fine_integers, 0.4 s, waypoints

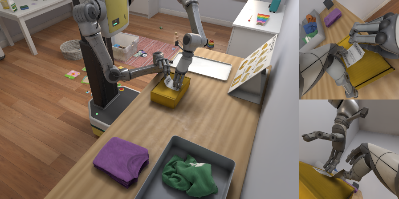R 556 -151 891, 54 -75 -38, 22 -31 92, 32, tips 14 25 134, 26 74 135, 7 74 135, -11 44 71. L 629 -104 868, 0 28 -96, 1 96 28, 104, tips 8 20 127, 25 -122 129, 6 -123 130, -11 -123 125. Base. Camera 963 -1082 1633, -36 64 -68, 87 49 0
55612,-15071,89119,18908,6049,4176,3218,1442,2547,13435,2564,7355,13520,683,7415,13509,-1074,4375,7115,62895,-10389,86753,-99,-31050,-4418,10370,768,2011,12697,2503,-12217,12902,623,-12321,12991,-1128,-12283,12518,0,0,0

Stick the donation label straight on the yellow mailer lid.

55543,-15093,89102,18843,5992,4257,3273,1446,2464,13425,2538,7315,13518,685,7418,13505,-1076,4387,7086,62818,-10498,85209,25,-31078,-4316,10370,775,2013,12696,2518,-12206,12884,604,-12310,12971,-1133,-12326,12555,2,40,-6
